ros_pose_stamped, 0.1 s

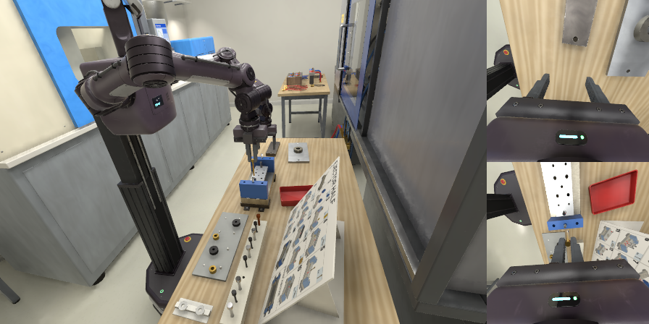R 502 -111 227, -1 -1 -100, 100 -7 -1, 10. L 509 263 89, 0 0 -100, 100 -6 0, 72. Base. Camera 644 -829 624, -21 85 -49, 98 18 -10
right_pose: {position: {x: 0.5024, y: -0.1108, z: 0.2272}, orientation: {x: -0.731, y: -0.682, z: 0.006, w: 0.001}}
right_gripper: {position: 0.0104}
left_pose: {position: {x: 0.5091, y: 0.2629, z: 0.0891}, orientation: {x: -0.728, y: -0.685, z: -0.001, w: 0.000}}
left_gripper: {position: 0.0719}
base: {forward: 0.0000, left: 0.0000, turn_left: 0.000}

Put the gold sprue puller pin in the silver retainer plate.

right_pose: {position: {x: 0.5019, y: -0.0596, z: 0.2192}, orientation: {x: -0.731, y: -0.682, z: 0.004, w: 0.002}}
right_gripper: {position: 0.0002}
left_pose: {position: {x: 0.5093, y: 0.2631, z: 0.0894}, orientation: {x: -0.728, y: -0.685, z: -0.001, w: 0.000}}
